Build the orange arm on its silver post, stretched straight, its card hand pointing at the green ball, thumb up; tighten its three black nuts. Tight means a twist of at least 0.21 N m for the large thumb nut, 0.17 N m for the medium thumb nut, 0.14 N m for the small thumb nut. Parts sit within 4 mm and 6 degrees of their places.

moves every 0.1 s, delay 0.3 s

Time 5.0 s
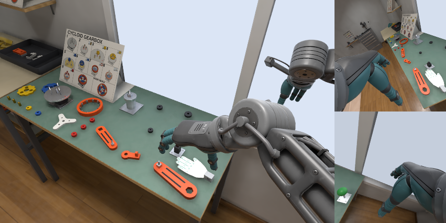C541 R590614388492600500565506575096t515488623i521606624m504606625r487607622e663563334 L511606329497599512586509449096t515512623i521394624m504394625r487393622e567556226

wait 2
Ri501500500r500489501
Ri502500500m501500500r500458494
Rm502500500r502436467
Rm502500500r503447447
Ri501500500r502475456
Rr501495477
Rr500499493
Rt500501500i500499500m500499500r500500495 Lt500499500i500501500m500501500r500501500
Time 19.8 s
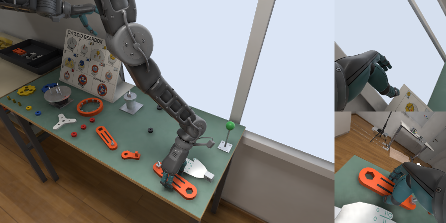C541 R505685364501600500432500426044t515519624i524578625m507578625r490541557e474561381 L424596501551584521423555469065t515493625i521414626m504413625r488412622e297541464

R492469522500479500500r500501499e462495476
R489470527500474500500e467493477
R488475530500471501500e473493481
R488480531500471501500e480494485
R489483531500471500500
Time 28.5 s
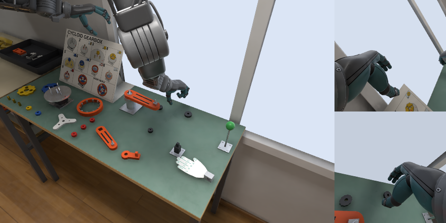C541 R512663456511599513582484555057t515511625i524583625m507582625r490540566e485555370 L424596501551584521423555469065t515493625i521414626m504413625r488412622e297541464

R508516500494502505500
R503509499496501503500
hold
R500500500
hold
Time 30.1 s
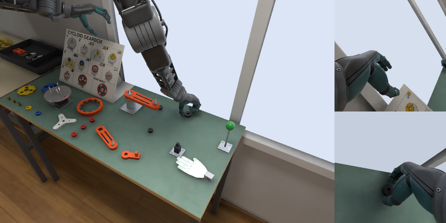C541 R524683456500600501588500548046t515517624i524578625m507579625r490541566e483559397 L424596501551584521423555469065t515493625i521414626m504413625r488412622e297541464

Rt500501500i500499500m500499500r500500501
Rt500506499i500497500m500498500r500500499
Rt501511498i499495499m500496499r500500497
Rt501512498i499494499m500495499
Rt500509498i499494499m500495499r500500497
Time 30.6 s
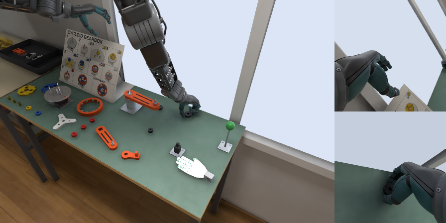C541 R524685456500600500588500548042t515519624i524576625m506576625r490541566e482559402 L424596501551584521423555469065t515493625i521414626m504413625r488412622e297541464

Rt500507499m500495499r500500497
Ri500495500
Rt500507499m500495499r500500497
Rt500508498m500495499r500501497
Rt500509498i500495499m500494499
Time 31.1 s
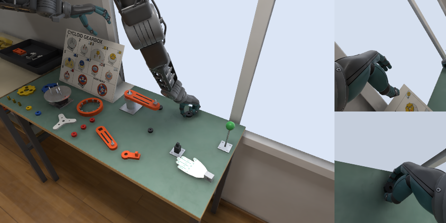C541 R524685456500600500588500548032t516526623i523573625m506573625r490541562e482559402 L424596501551584521423555469065t515493625i521414626m504413625r488412622e297541464

hold
R499498500r500501498
R499491500500499500500
R498481500500495500500
R494473501500489500500e519493455
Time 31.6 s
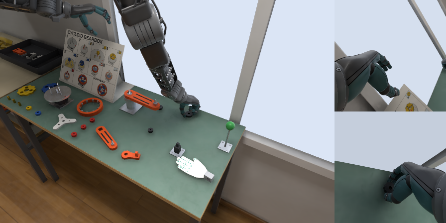C541 R524685456500600500588500548031t515526624i524572625m507573625r490542558e482559402 L424596501551584521423555469065t515493625i521414626m504413625r488412622e297541464

R488469503500483501500e524488456
R481469505500476501500e527484463
R478473505500472501500e527482472
R478477505500471500500e527482482
R478481506501471501500e526482490
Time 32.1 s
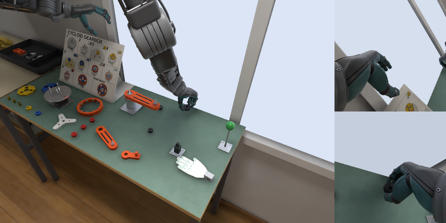C541 R521675456500600500580500560031t515526624i524572625m507573625r490542556e489557384 L424596501551584521423555469065t515493625i521414626m504413625r488412622e297541464

R478484506501471501500e526482497
R479486506500471501500
R479487506500471501500
R479488506500471501500
R479490506500471501500
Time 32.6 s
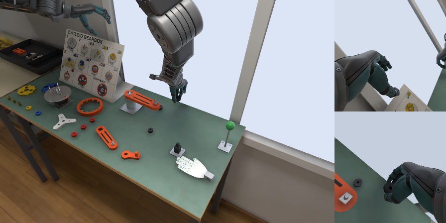C541 R508662459501600500535500594031t515526624i524572625m507573625r490542556e503547375 L424596501551584521423555469065t515493625i521414626m504413625r488412622e297541464

R479491507500471500500
R480491506500471500500
R479492506500471501500t501509498r500501500
R479493506500471501500
R479494506500471501500
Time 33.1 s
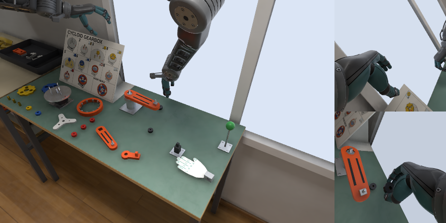C541 R498657461501600500488500599031t515526624i524572625m507573625r490542556e515538383 L424596501551584521423555469065t515493625i521414626m504413625r488412622e297541464

R479494506499471500500
R479494507499471500500
R479495507500471500500
R479496506500471501500
R479496506499471500500e493493537
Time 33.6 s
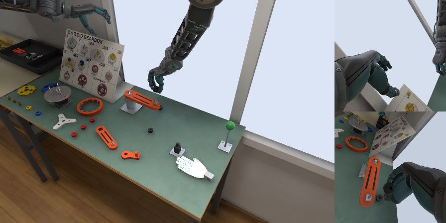C541 R485653464500600500436500576031t516526624i524572625m507572625r490543556e522530401 L424596501551584521423555469065t515493625i521414626m504413625r488412622e297541464

R479496507499471500500e490495537
R478497506499471500500
R478498506500471500500
R477499506500471500500e482504524
R477500505499472500500e481510516
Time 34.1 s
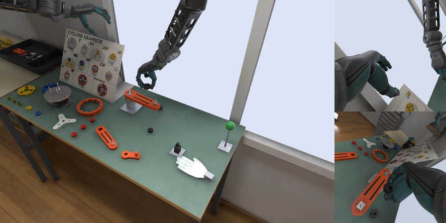C541 R474651467500600500406500533031t516526624i524572625m507572625r490543556e520526421 L424596501551584521423555469065t515493625i521414626m504413625r488412622e297541464

R478501505499472500500e480513513
R478502506500471500500e477512516
R478503505500471500500e473511520
R479504505500474500500e472511518
R482506505500478500500e473514512
